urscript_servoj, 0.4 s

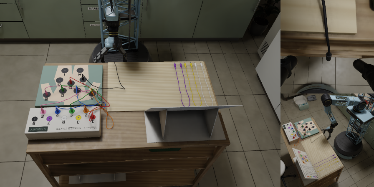R joints 18 70 1 134 -5 -52 84, 517 -125 747, 48 -8 -87, -14 -99 1, 113, tips 0 -72 176, 30 122 159, 0 64 178, -30 125 157. Torso joints 654. Base. Camera 1691 -246 1970, -58 16 -80, 19 98 6
servoj([0.3213, 1.2133, 0.0095, 2.3361, -0.0895, -0.9153, 1.4628])
rq_move(67)
set_thumb([0.000, -0.072, 0.176])
set_index([0.030, 0.122, 0.159])
set_middle([0.000, 0.064, 0.178])
set_ring([-0.030, 0.125, 0.157])
set_torso([0.654])
set_base([0.000, 0.000, 0.0000])

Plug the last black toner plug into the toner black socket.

servoj([0.3147, 1.2001, 0.0144, 2.3403, -0.0618, -0.8970, 1.4705])
rq_move(114)
set_thumb([0.000, -0.060, 0.176])
set_index([0.030, 0.125, 0.157])
set_middle([0.000, 0.045, 0.178])
set_ring([-0.030, 0.124, 0.157])
set_base([0.000, 0.000, 0.0001])
